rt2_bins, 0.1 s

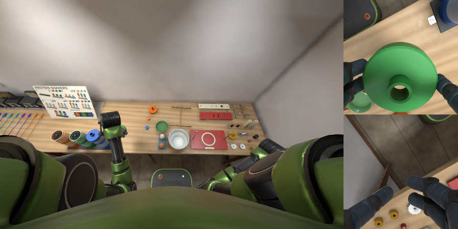R 193 -519 165, 1 0 -100, 48 88 1, 16, tips 0 -17 145, 12 16 147, -12 16 147. L 380 336 239, 0 0 -100, 54 84 0, 76, tips 0 47 145, 12 -46 147, -12 -47 147. Base. Camera 99 -1 924, 51 0 -86, 0 -100 0

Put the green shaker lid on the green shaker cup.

0 128 128 128 128 128 128 222 128 128 128 128 128 128 128 128 128 127 140 131 126 129 141 131 128 128 128 128 128 128 128 128 128 128 128 128
